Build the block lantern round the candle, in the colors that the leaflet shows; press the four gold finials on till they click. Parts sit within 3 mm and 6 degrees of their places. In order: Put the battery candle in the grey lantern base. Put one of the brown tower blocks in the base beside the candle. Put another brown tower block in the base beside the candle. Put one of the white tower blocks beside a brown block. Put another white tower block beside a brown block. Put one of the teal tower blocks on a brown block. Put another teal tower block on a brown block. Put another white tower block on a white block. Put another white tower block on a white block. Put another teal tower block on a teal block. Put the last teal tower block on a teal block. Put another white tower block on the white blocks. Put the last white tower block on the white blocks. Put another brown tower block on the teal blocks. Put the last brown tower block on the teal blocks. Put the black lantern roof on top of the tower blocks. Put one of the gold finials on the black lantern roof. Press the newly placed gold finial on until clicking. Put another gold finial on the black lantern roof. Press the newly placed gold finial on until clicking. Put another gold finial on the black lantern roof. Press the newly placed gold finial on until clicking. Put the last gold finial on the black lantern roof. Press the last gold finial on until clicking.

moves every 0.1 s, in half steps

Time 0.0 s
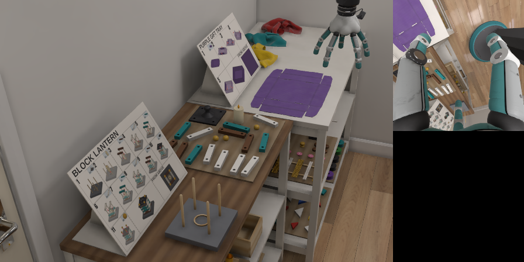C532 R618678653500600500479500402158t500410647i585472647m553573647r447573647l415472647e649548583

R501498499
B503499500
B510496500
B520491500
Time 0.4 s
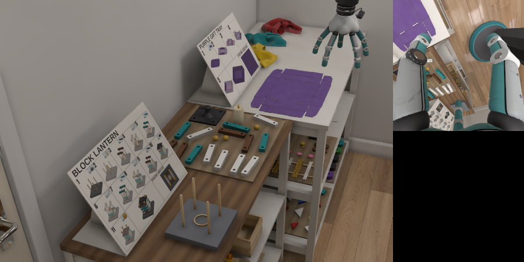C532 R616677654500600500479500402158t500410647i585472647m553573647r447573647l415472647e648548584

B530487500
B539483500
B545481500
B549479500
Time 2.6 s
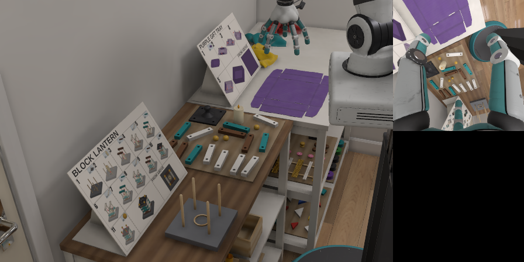C532 R572678685500600500479500402158t500410647i586472647m553573647r447573647l414472647e603548615

Ri514496493l486496493
Ri523493485l477493485
Ri519494487l481494487
hold
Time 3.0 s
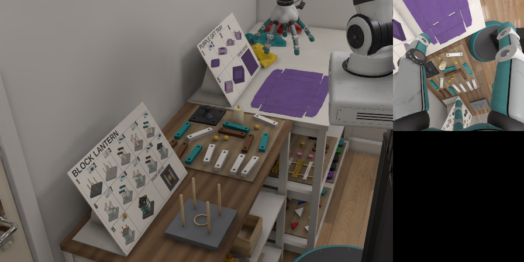C532 R572678685500600500479500402158t500410647i605466635m553573647r447573647l395466635e603548615

Ri507497494l493497494
hold
hold
R487516498t500503500m498498500r502498500
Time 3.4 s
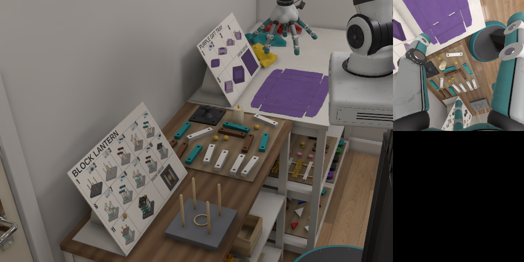C532 R572678685500600500479500402158t500410647i612463630m553573647r447573647l388463630e603548615

R470536497t500506500i501500499m496495500r504495500l499500499
R451558496500498500500t500509500m495493500r505493500
R438574497500496500500t500510500m494492500r506492500
R432584497500496500500t500510500m494491500r506491500
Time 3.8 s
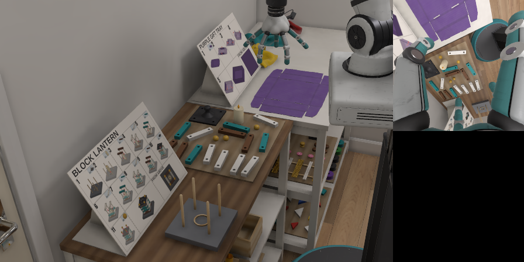C532 R562689684500600500481500402145t500419647i613463629m547565647r453565647l387463629e596553623

R432586497501496501500t500507500m494491500r506491500
R435586497501494501500t500505500m494491500r506491500
R437586495t500505500m494491500r506491500
R437588495501496501500t500506500m494491500r506491500
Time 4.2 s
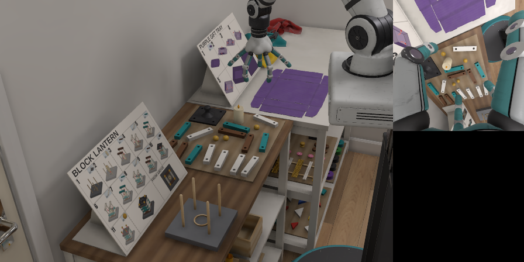C532 R548708684501600500484500401122t500428647i613463629m540555647r460555647l387463629e583565633

R438588497501496501500t500507500m493491500r507491500
R442588496501494501500t500508500m493491500r507491500
R445584496t500508500m493491500r507491500
R456568496500498503500t500508500m493491500r507491500
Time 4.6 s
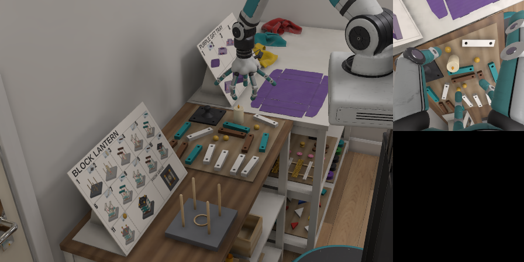C532 R535727684501600500487500401099t500437647i613463629m532544647r468544647l387463629e571580640

R469548498t500508500m493491500r507491500
R485524498t500508500m493490500r507490500
Rt500509500m493490500r507490500
Rt500510500m493491500r507491500
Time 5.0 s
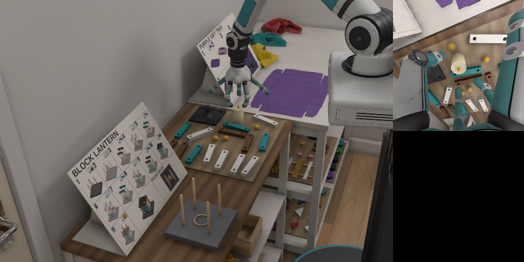C532 R530734683500600500488500401074t500447647i613463629m524533647r476533647l387463629e567586641

Rt500511500m497495500r503495500
Rt500511500m497496500r503496500
Rt500511500
Rt500504499m497496499r503496499
